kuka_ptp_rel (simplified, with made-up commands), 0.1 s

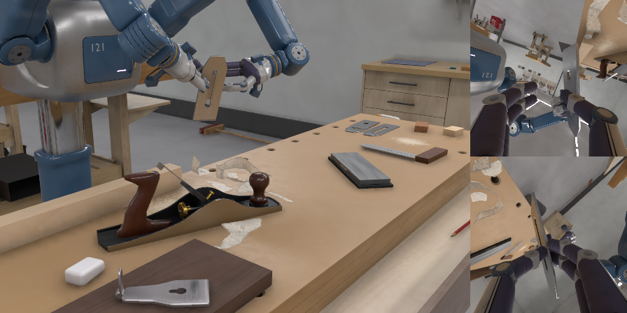R joints 143 -5 99 -111 80 -4, 512 10 1172, -19 88 -43, -77 14 62, 0, tips 0 -10 143, 12 6 146, -12 5 147. L joints 132 16 94 51 -92 143, 480 100 1149, -36 -91 -19, 91 -29 -31, 35, tips 0 27 145, 12 -26 147, -12 -26 147. Torso joints 790. Camera 1274 -805 1337, -60 74 -30, 77 63 1

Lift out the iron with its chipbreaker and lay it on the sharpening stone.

R: PTP_REL {A1 -0.75, A2 -0.24, A3 -1.47, A4 -3.82, A5 2.40, A6 1.11}
L: PTP_REL {A1 -1.04, A2 0.40, A3 0.35, A4 1.78, A5 -0.97, A6 1.64}
L: GRIP(35.3)
